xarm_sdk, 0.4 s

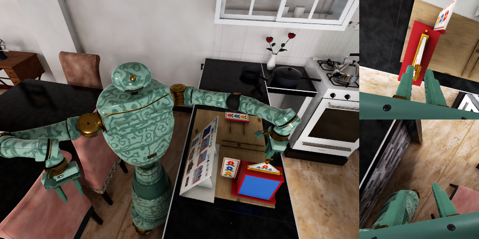R 311 -382 365, 33 0 -94, 0 -100 0, 46. L 554 401 359, -3 -2 -100, -78 63 1, 20. Base. Camera 820 -213 1071, -63 37 -68, 51 86 -1
right.set_servo_cartesian([310.7, -381.7, 364.9, 179.9, -19.3, 0.1])
right.set_gripper_position(352)
left.set_servo_cartesian([554.2, 401.4, 359.3, 179.4, -2.3, -129.1])
left.set_gripper_position(154)
base.move(0.0, 0.0, 0.0)

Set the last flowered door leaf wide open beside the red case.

right.set_servo_cartesian([310.3, -381.3, 365.1, 179.9, -19.3, 0.0])
left.set_servo_cartesian([510.2, 353.8, 370.2, 176.7, -15.7, -103.0])
left.set_gripper_position(178)
